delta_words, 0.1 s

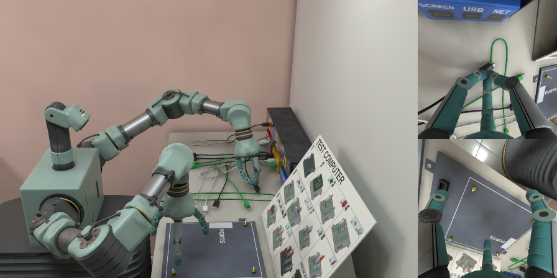R -81 722 959, 0 100 0, -2 0 100, 142, tips 0 -82 147, 71 41 147, -71 41 147. L 156 763 1349, 22 92 -33, 44 -40 -80, 0, tips 0 6 149, 6 -5 149, -8 -5 148. Base. Camera 805, 0 41 91, 100 0 0

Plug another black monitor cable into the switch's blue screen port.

R right 0 tipaway 0 L right 1 down 10 near 1 tipaway 0t500497498i496503497m504503498 B500500500
